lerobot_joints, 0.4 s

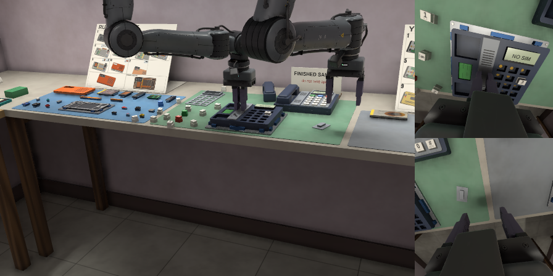R joints -22 -12 25 116 -33 -92 5, 272 -310 101, 0 0 -100, 0 -100 0, 71. L joints -7 5 -43 95 9 -86 35, 292 19 47, 0 0 -100, 1 -100 0, 12. Torso joints 576. Base. Camera -986 -480 494, 83 41 -38, 42 -91 -6
{"right_j1.pos": -21.9, "right_j2.pos": -12.2, "right_j3.pos": 25.0, "right_j4.pos": 116.3, "right_j5.pos": -33.4, "right_j6.pos": -91.6, "right_j7.pos": 5.4, "right_grip.pos": 76, "left_j1.pos": -6.7, "left_j2.pos": 5.2, "left_j3.pos": -42.8, "left_j4.pos": 94.6, "left_j5.pos": 8.9, "left_j6.pos": -85.9, "left_j7.pos": 34.6, "left_grip.pos": 13, "t1.pos": 575.8, "forward.pos": 0.0, "left.pos": 0.0, "turn_left.pos": 0.0}

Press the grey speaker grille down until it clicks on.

{"right_j1.pos": -21.8, "right_j2.pos": -12.3, "right_j3.pos": 25.1, "right_j4.pos": 116.4, "right_j5.pos": -33.4, "right_j6.pos": -91.6, "right_j7.pos": 5.4, "right_grip.pos": 76, "left_j1.pos": -6.7, "left_j2.pos": 4.8, "left_j3.pos": -42.6, "left_j4.pos": 92.9, "left_j5.pos": 8.8, "left_j6.pos": -84.5, "left_j7.pos": 34.4, "left_grip.pos": 13, "t1.pos": 575.7, "forward.pos": 0.0, "left.pos": 0.1, "turn_left.pos": 0.0}
